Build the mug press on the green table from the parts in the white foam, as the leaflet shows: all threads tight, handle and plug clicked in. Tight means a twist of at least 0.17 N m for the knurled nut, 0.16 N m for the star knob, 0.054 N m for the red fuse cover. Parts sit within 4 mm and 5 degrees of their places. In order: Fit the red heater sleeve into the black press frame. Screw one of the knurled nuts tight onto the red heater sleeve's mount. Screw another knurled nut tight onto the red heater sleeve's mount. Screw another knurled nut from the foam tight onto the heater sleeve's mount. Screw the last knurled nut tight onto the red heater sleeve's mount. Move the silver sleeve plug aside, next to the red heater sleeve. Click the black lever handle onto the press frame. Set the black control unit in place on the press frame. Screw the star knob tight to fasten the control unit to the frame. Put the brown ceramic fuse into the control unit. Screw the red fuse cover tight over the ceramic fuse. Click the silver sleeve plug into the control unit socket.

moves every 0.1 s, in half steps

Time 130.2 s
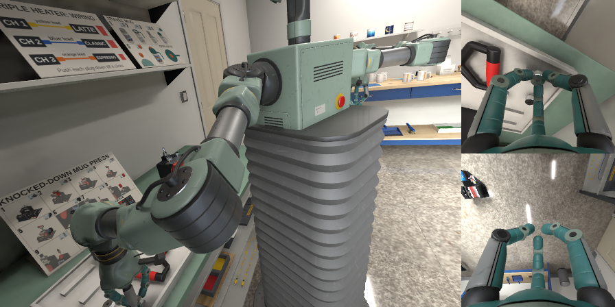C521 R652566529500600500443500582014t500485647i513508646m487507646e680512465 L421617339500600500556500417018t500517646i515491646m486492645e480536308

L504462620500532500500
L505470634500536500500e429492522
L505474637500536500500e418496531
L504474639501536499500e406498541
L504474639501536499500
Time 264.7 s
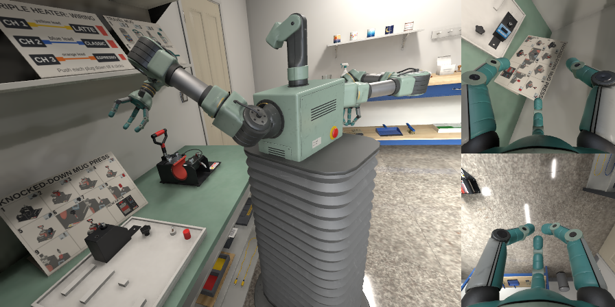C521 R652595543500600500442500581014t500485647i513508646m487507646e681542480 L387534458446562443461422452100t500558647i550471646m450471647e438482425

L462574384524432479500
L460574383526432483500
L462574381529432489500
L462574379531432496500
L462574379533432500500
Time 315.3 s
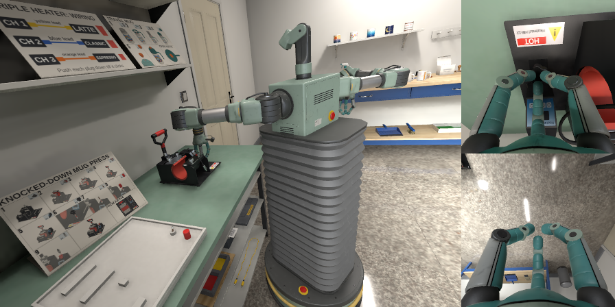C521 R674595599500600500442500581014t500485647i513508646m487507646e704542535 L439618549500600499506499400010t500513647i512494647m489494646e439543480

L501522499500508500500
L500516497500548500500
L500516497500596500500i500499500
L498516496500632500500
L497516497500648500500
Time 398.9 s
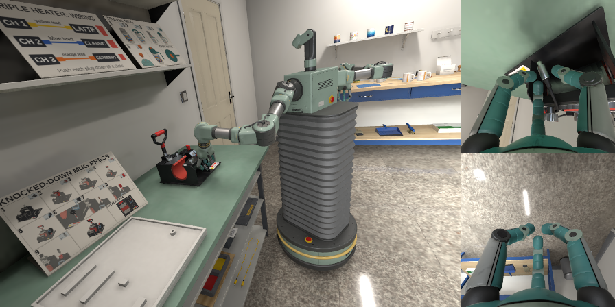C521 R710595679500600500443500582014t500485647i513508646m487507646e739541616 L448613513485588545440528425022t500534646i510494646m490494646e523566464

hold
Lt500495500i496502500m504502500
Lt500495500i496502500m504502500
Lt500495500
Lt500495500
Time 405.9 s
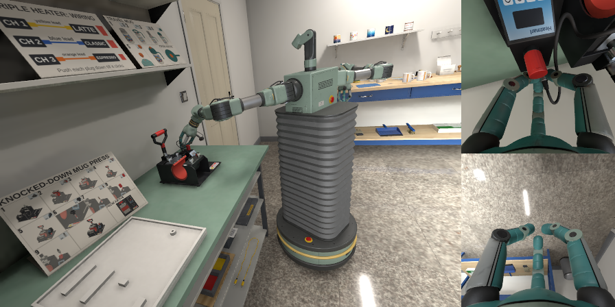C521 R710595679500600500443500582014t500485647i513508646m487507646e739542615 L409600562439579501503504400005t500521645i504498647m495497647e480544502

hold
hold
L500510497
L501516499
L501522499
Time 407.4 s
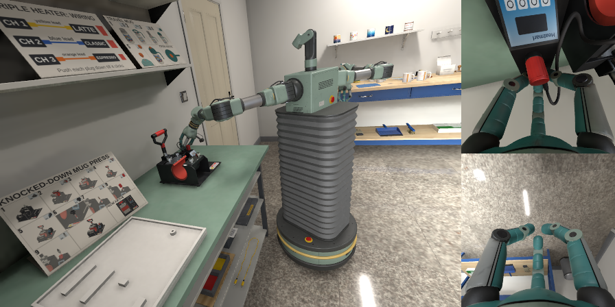C521 R711595679500600500443500582014t500485647i513508646m487507646e739542616 L409603562440580504503507400005t500521644i504498646m494497647e481544502

L503512497503500508500
L503514500499500510500
L503514503493500507500
L503514503489500503500
L502512504487500499500
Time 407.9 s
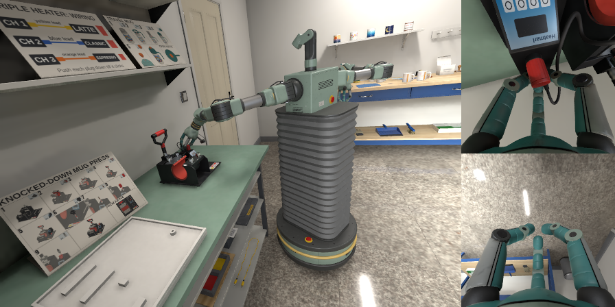C521 R711595679500600500443500582014t500485647i513508646m487507646e739542616 L409603562435576502503505400005t500521645i504498646m494497647e481545501

L499512504488500495500
L497512503491500489500
L496512502495500487500
L494512500499500486500
L496510499505500486500
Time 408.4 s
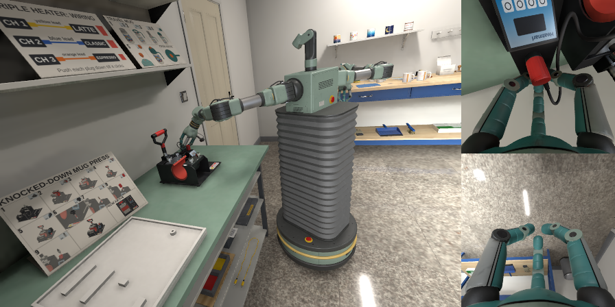C521 R711595679500600500442500582014t500485647i513508646m487507646e739542616 L409603562440580497503499400005t500521645i504498646m494498647e480545504

L494510497508500488500
hold
hold
L496512499503502497500
hold
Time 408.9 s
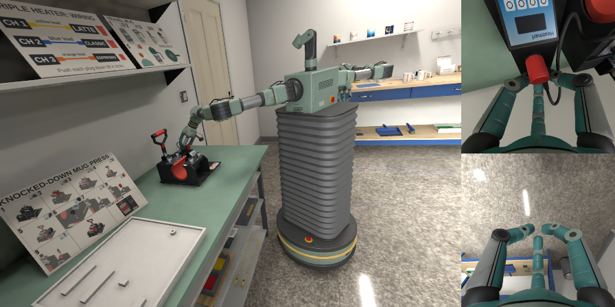C521 R711595679500600500443500582014t500485647i513508646m487507646e739542616 L408603562443582500503503400005t500521645i504498646m494498647e480545504

hold
hold
L497512500
L499506499501500501500
L499498499502500504500
L500492500502500507500
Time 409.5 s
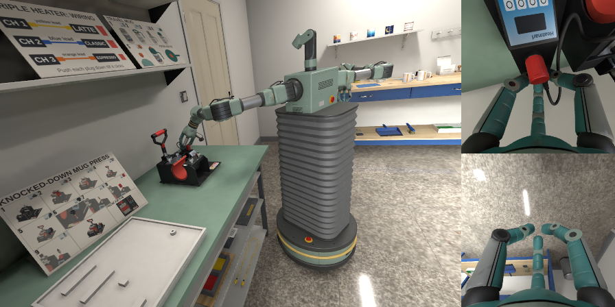C521 R710595679500600500443500582014t500485647i513508646m487507646e739542616 L408603562442581501503503400005t500521645i504498646m494497647e480544503

L501486499500500508500
hold
hold
hold
hold
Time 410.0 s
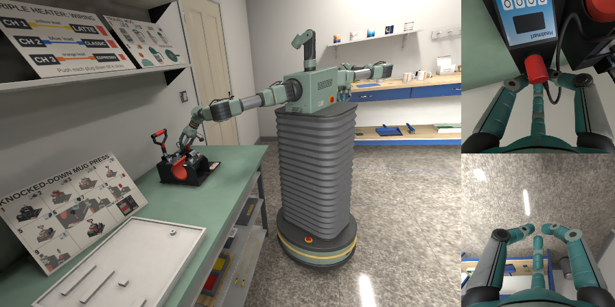C521 R710595679500600500443500582014t500485647i513508646m487507646e739541615 L408602562440580501503504400005t500521645i504498647m495497647e480544502

Lt500488494i477513481m524513481
Lt500514499i507496500m493496500
Lt500512498
Lt500511498i506495500m494495500
L504498498t500509501i504496501
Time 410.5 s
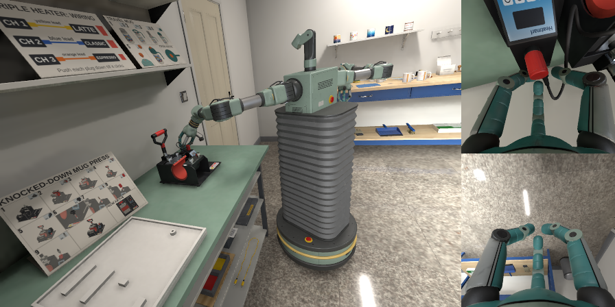C521 R710595679500600500443500582014t500485647i513508646m487507646e739541615 L408601562439579501503504400022t500534643i510495646m489494646e481544502

Lt500504502
Lt500501503
hold
hold
Lt500500501
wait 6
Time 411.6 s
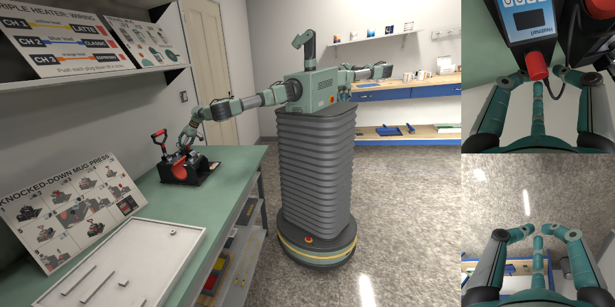C521 R710595679500600500443500582014t500485647i513508646m487507646e739542615 L408601562439579501503504400025t500535647i511493647m488493647e481544502

L514486497
L524472497
L532460497501500499500
L534452498500500494500
L534438498501500484500
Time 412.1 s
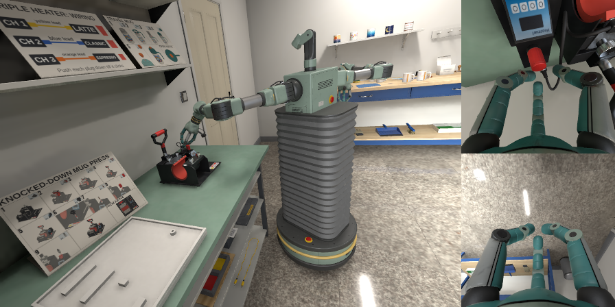C521 R710595679500600500443500582014t500485647i513508646m487507646e739542615 L413596562440580501503504400025t500535647i511493647m488493647e482543500

L532424497499500475500
L532414497500500465500
L534410498500500462500
Re501500501 L531418501500500465500e487470529
L527432500500500470500
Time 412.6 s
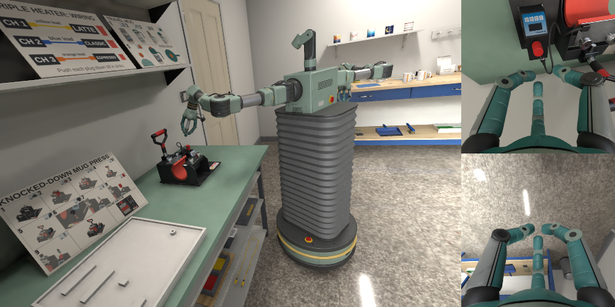C521 R710595679500600500443500582014t500485647i513508646m487507646e739542616 L420580562459591501504503400025t500536647i511493647m488493647e480539502

L517456499
hold
hold
hold
hold
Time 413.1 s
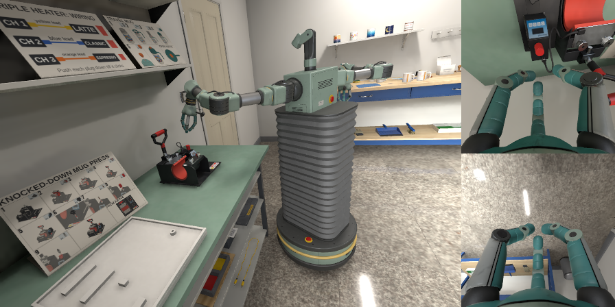C521 R710595679500600500443500582014t500485647i513508646m487507646e739542615 L422575562467594501504502400025t500536647i511493647m488493647e479536504

hold
hold
hold
hold
hold
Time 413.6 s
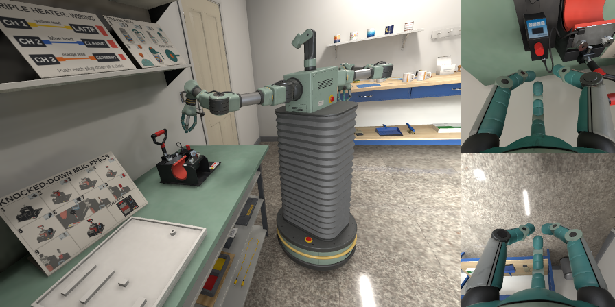C521 R710595679500600500443500582014t500485647i513508646m487507646e739542615 L422575562466594501504502400025t500536647i511493647m488493647e479536504

done
